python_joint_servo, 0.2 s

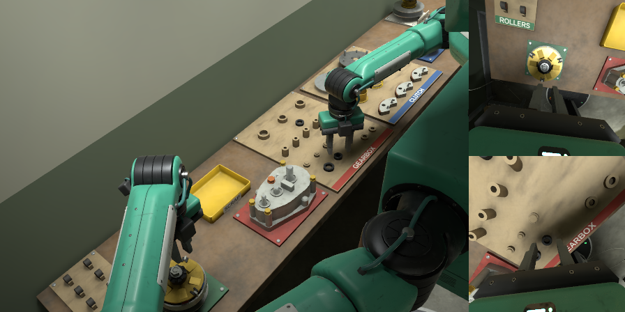R joints 74 54 -89 129 -104 86 -63, 426 -207 37, 0 1 -100, -67 -75 0, 40. L joints 94 76 -87 127 -85 95 51, 438 359 175, 0 0 -100, -1 -100 0, 19. Torso joints 611. Base. Camera -32 628 880, 54 -51 -67, -75 -66 -10
right.servo_j([1.297, 0.941, -1.555, 2.253, -1.822, 1.505, -1.095])
right.gripper.move(0.040)
left.servo_j([1.641, 1.323, -1.515, 2.210, -1.488, 1.654, 0.884])
left.gripper.move(0.019)
torso.move(0.611)
base.move(0.000, 0.000, 0.000)

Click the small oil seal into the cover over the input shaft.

right.servo_j([1.277, 0.932, -1.569, 2.241, -1.848, 1.498, -1.094])
